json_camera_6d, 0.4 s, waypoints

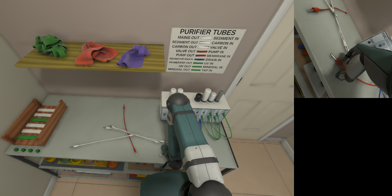R 136 403 955, 15 61 78, -32 -72 62, 11, tips 18 29 107, 17 65 108, 6 44 74. Base. Head 2 48. Camera 1794, 0 -67 -74
{"arm": {"position": [0.136, 0.403, 0.955], "rotation": [-0.936, 0.341, -0.087, -0.319, -0.717, 0.620], "gripper": 0.011, "thumb": [0.018, 0.029, 0.107], "index": [0.017, 0.065, 0.108], "middle": [0.006, 0.044, 0.074]}, "base": [0.000, 0.000, 0.000], "head": [0.036, 0.839]}

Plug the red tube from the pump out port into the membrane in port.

{"arm": {"position": [0.131, 0.409, 0.971], "rotation": [-0.927, 0.362, -0.094, -0.341, -0.713, 0.613], "gripper": 0.005, "thumb": [0.018, 0.033, 0.106], "index": [0.018, 0.060, 0.108], "middle": [0.006, 0.044, 0.074]}, "base": [0.000, 0.000, 0.000], "head": [0.035, 0.839]}
